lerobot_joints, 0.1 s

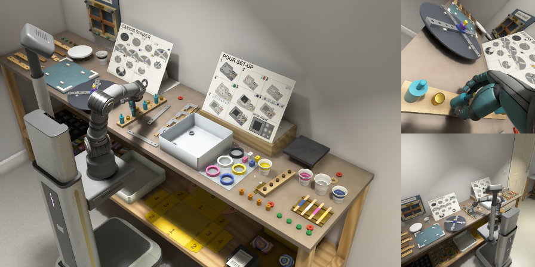R joints -69 -19 -57 127 18 40 -62, 382 122 901, 0 0 -100, 50 86 0, 33, tips 13 17 105, 20 62 105, 5 62 105. Torso joints 417. Base. Camera -862 -1423 2248, 60 52 -61, 66 -75 -1
{"j1.pos": -68.8, "j2.pos": -19.1, "j3.pos": -57.1, "j4.pos": 127.0, "j5.pos": 18.5, "j6.pos": 40.3, "j7.pos": -61.7, "grip.pos": 41, "thumb_x.pos": 13.0, "thumb_y.pos": 16.7, "thumb_z.pos": 104.8, "index_x.pos": 20.4, "index_y.pos": 62.3, "index_z.pos": 105.5, "middle_x.pos": 5.0, "middle_y.pos": 62.1, "middle_z.pos": 105.4, "t1.pos": 417.3, "forward.pos": 0.0, "left.pos": 0.0, "turn_left.pos": 0.0}

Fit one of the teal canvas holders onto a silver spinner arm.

{"j1.pos": -72.3, "j2.pos": -18.6, "j3.pos": -61.1, "j4.pos": 128.7, "j5.pos": 19.6, "j6.pos": 37.6, "j7.pos": -64.0, "grip.pos": 41, "thumb_x.pos": 13.1, "thumb_y.pos": 16.5, "thumb_z.pos": 104.8, "index_x.pos": 20.4, "index_y.pos": 62.4, "index_z.pos": 105.4, "middle_x.pos": 5.0, "middle_y.pos": 62.2, "middle_z.pos": 105.4, "t1.pos": 417.1, "forward.pos": 0.0, "left.pos": -0.1, "turn_left.pos": 0.0}
